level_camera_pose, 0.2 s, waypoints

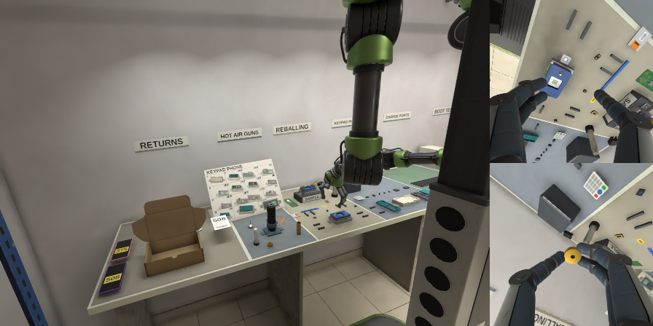R 627 426 1192, -24 68 70, -52 52 -68, 16, tips 0 -17 145, 12 16 146, -12 16 147. L 401 511 1010, 3 99 14, -68 -8 73, 71, tips 0 44 146, 12 -45 147, -12 -44 147. Base. Camera 1411, -2 28 96, 100 7 0
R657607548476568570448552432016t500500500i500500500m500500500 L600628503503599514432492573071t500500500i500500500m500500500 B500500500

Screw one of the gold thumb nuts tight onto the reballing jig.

R657607548476568570448552432001t500509497i500493498m500491497 L597625504503598522418490556051t500488500i500512500m500512500
